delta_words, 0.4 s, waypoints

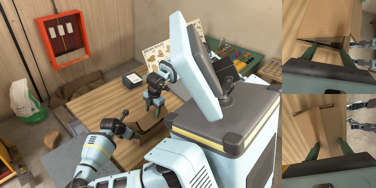R 53 752 749, -5 100 -3, 71 1 -70, 63. L -56 824 665, 45 78 43, 71 -2 -71, 76. Base. Camera 1760, -1 64 77, 100 1 0

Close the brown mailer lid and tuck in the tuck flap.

R left 8 down 10 away 8 tipaway 2 tipleft 3 close 9 L down 15 away 2 tipleft 1 close 1 B500500500
